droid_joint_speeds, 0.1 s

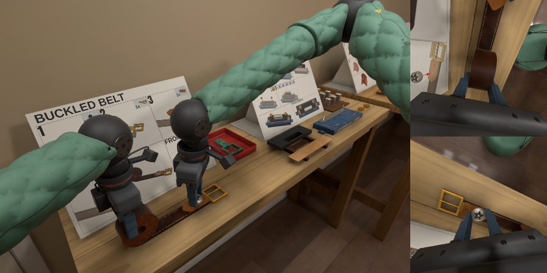R joints -50 125 47 131 101 -70 -131, 582 -263 46, 0 0 -100, -27 96 0, 30. L joints 89 20 -85 108 90 -95 -23, 654 -108 59, 0 1 -100, -93 36 0, 38. Torso joints 485. Camera 325 102 470, 46 -74 -50, -86 -51 -2

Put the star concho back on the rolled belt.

[-0.05, -0.01, 0.01, -0.08, 0.01, 0.01, -0.91, 1.00, 0.00, 0.00, 0.00, 0.00, 0.00, 0.00, 0.00, 1.00, 0.000]
